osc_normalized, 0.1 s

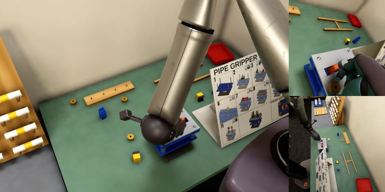R 375 99 125, 1 0 -100, 44 -90 0, 9, tips 13 29 124, 16 62 125, 6 44 67, -10 41 60, -21 40 54. Camera 64 432 807, 53 -43 -73, -63 -78 0

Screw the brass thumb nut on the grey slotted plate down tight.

[0.004, -0.004, 0.000, 0.000, 0.000, -0.311, 1.00, -0.004, -0.011, 0.006, -0.004, 0.015, 0.007, 0.000, 0.001, -0.011, 0.001, 0.001, -0.010, -0.002, 0.005, -0.007]
